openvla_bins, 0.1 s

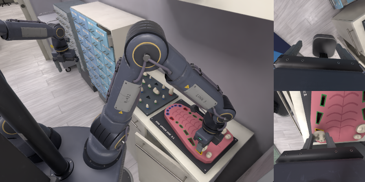R 267 220 638, 4 75 66, 81 -41 41, 38. L -385 -122 912, 4 75 66, 99 4 -11, 110. Base. Camera 1454, -4 -75 -66

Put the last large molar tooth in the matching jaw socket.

128 128 128 128 128 128 1 128 128 128 128 128 128 255 128 128 128
